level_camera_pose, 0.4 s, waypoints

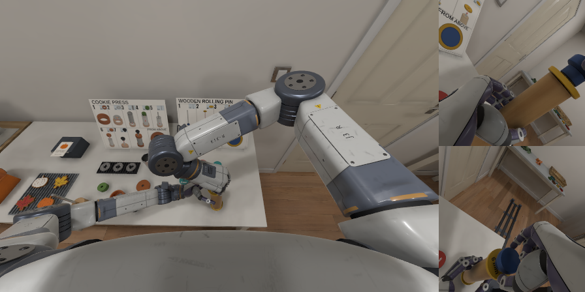R -12 467 183, 1 100 0, 100 -1 -3, 31, tips 15 14 124, 15 78 125, 6 43 74, -10 40 66, -21 39 60. L -12 605 186, 86 4 -50, -50 2 -86, 40, tips 15 -16 124, 21 -71 126, 5 -71 124, -11 -72 121, -27 -68 109. Base. Head 0 54. Camera 767, 0 81 58, 100 0 0
R497617296501600500600499497031t500500500i500500500m500500500r500500500l500500500 L497651297586504450450502414040t500500500i500500500m500500500r500500500l500500500 B500500500 E500500

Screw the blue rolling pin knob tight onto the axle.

R497617295501600500598499519032r500500499 L497652297586504450450501413026t497467491i499516496m500510496r500504499l501502500
